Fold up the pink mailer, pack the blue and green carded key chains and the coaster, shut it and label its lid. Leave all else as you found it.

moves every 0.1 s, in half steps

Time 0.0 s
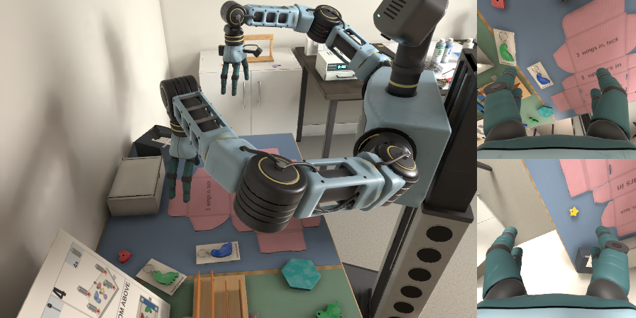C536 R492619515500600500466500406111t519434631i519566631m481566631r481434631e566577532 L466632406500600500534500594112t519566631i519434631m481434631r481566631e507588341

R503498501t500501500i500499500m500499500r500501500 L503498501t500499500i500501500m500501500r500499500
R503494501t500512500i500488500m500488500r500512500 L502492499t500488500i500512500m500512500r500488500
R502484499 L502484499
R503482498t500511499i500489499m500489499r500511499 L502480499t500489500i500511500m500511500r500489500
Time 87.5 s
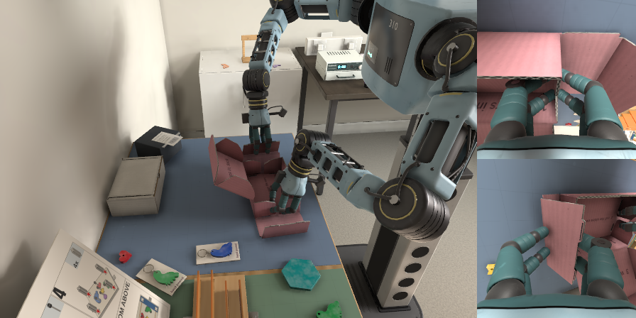C536 R512657470505595469514469406014t519483630i519513630m481513629r481483630e535564546 L521670416466594495515500401000t518506629i519493628m481494627r481507627e567606348

R505488469i500498499m500498500
R501498486508500502500t500502500r500504499
R500500496
Rt500499501i500501501m500501501r500501500
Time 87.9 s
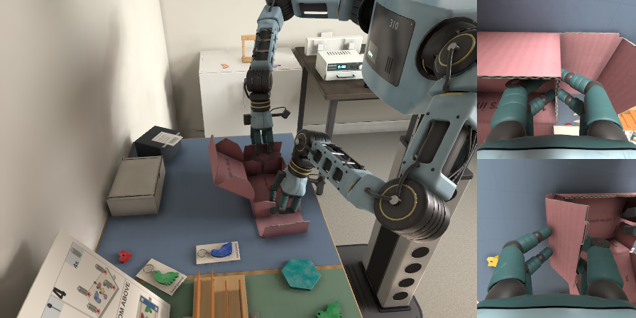C536 R513656467504597478515478404009t519486630i519511629m481512629r481486629e531561540 L521670416466594495515500401000t518506629i519493628m481494627r481507627e567606348

Rt500498501i500503501m500502501r500499501
R498488513496500500500t500499500i500501500m500501500r500499500
R494466544487500498500t500501500i500499500m500499500r500501500
R489450577475502497500t500499499i500501499m500501499r500499499
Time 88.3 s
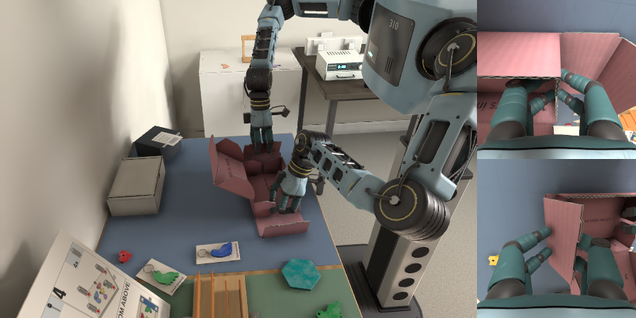C536 R512654469504597476515476404012t519485630i519513629m481513630r481485630e533561543 L521670416466594495515501401000t518506629i519492628m481494627r481507627e567606348

R486446607459502494500t500497500i500503500m500504500r500497500
R485472622445500491500t500492500i500509500m500509500r500492500
R482514628435500490500t500493501i500509501m500510501r500492501
R484560604434500491500t500494501i500508502m500508501
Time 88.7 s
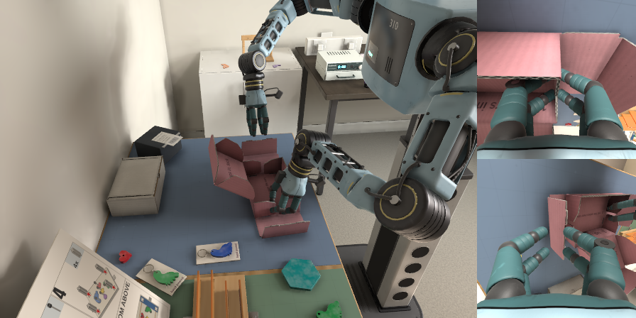C536 R510648486509587452513451414024t519479630i519519629m481519630r481479630e550563561 L521670416466594495515500401000t518506629i519492628m481494627r481507627e567606348

R488598561438502494500i500505502m500505501r500496501
R496606505451502497500i500504501m500503501e490582476
R505594455466502497500
R511566423481500500500t500499500
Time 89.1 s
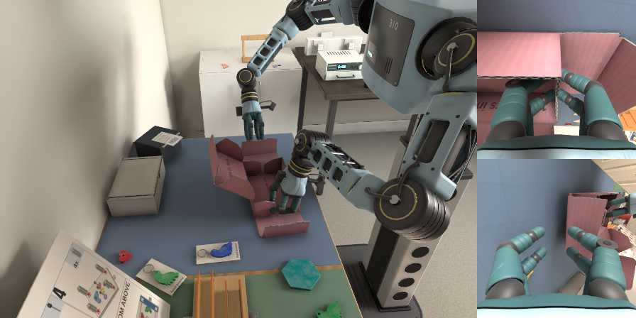C536 R509663491511568428510427432032t519476631i519524631m481524631r481476631e552576560 L521670416466594495515500401000t518506629i519493628m481494627r481507627e567606348

R517538408491500501500m500501500
R514514419
R511496442
R511488456m500503501
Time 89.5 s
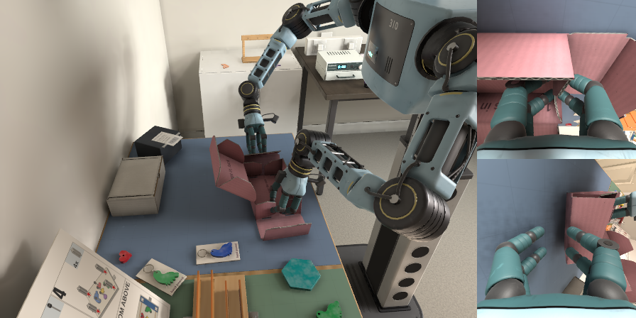C536 R510667480511565425510424436031t519475631i519523630m481523630r481476631e549581556 L521670416467594495515500401000t518506629i519493627m481493627r481508627e567606348

R509474464i500503502
R505462469i500503502m500503501
R505454469
R505458466i500502501m500501500
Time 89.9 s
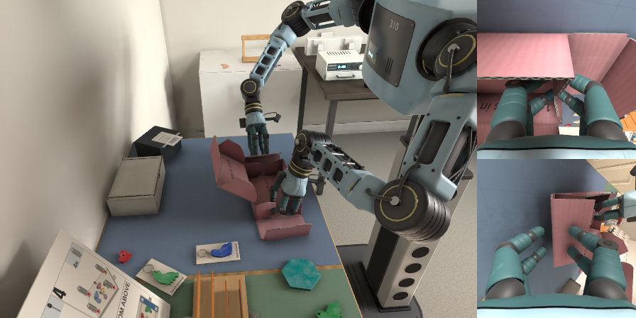C536 R511662474511566425510425435035t519475631i519526632m481526631r481476631e548578557 L521670416467594495515500401000t518506629i519493627m481493627r481508627e567606348

R507466458m500499500
R507476454i500500499m500499500
R508486451i500499499
R505494455510500508500
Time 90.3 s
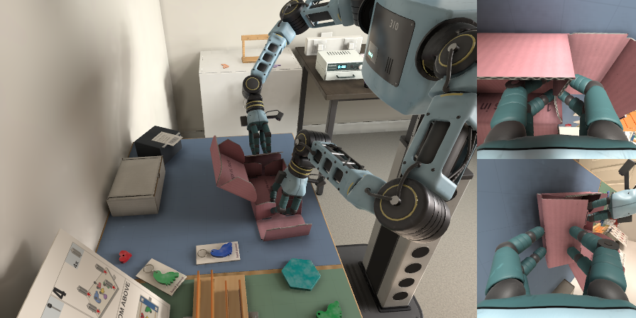C536 R512658468511566426510425435035t519475631i519526631m481525631r481475631e546577556 L521670416467594495515500401000t518506629i519493627m481493627r481508627e567606348

R504500460527502521500i500499500
R503502466544504534500e435412455
R501502474546506540500e430400442
R499500479540506539500r500500501e449434451
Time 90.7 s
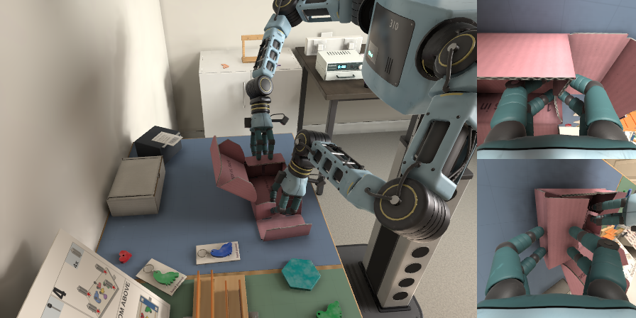C536 R513659463499580439518441422035t519475631i519526631m481525631r481475631e538567550 L521670416467594495515500401000t518506629i519493627m481493627r481508627e567606348

R497502483534506536500i500499500e480494475
R494504487532508537500
R488512488537514545500
R484516489543520558500r500502499
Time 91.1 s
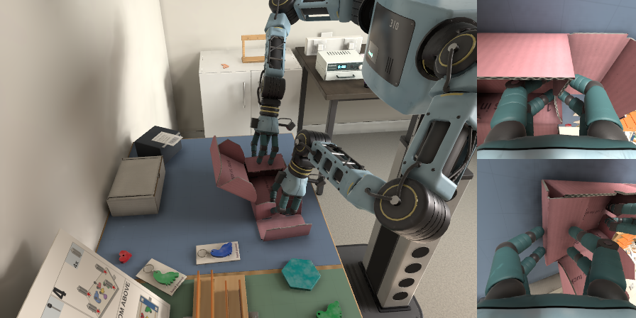C536 R512660461481588456526461412035t519475631i519525631m481525631r481474632e536568546 L521670416467594495515500401000t518506629i519493627m481493627r481508627e567606348

R483512487536520555500
R485510490i500496500
R488512496511508522500i500492500
Rt500502500i500495500m500496500r500506499
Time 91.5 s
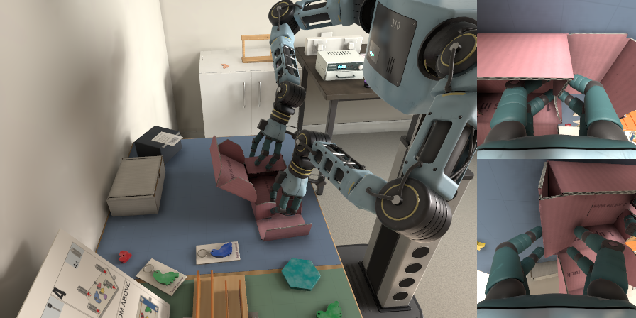C536 R511660459458586470525479405042t519474631i519533631m481525631r481472632e535576543 L521670416467594495515500401000t518506629i519493628m481493627r481508627e567606349

Rt500507498i500487498m500489497r500513497
Rt500512497i500479496m500482494r500521494
Rt500512496i500477495m500483493r500521493
Rt500509498i500478496m500491497r500517495
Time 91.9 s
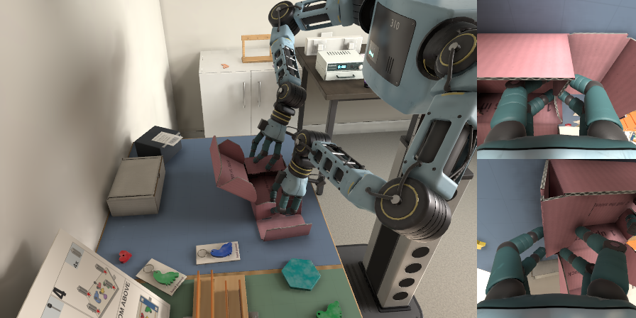C536 R510660460457585470525480405041t519478630i519535631m481510627r481476631e535576543 L521670416467594495515500401000t518506629i519493627m481493627r481508627e567606348

Rt500505499i500482498m500501501r500512497
R493510497t500503499i500484498m500507503r500509497
R488514488509504515500t500505498i500480497m500503501r500513496
R479520478515506536500t500506498i500479497m500499500r500514496
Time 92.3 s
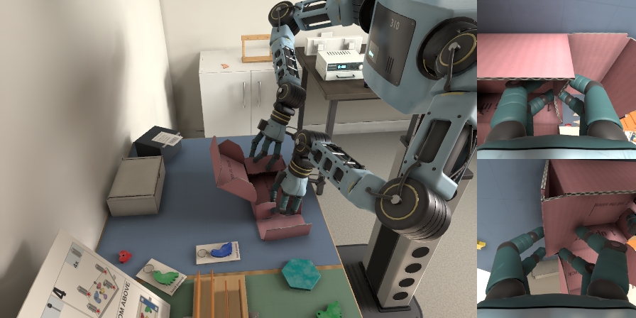C536 R510660460456585471525480405041t519478630i519535630m481512628r481476631e535577542 L521670416467594495515500401000t518506629i519493627m481493627r481508627e567606348

R478526476517510551500t500507498i500479497m500497499
R477530481518514557500t500508498r500516495
R479534489517516555500e495572430
R479534496515518547500t500509498
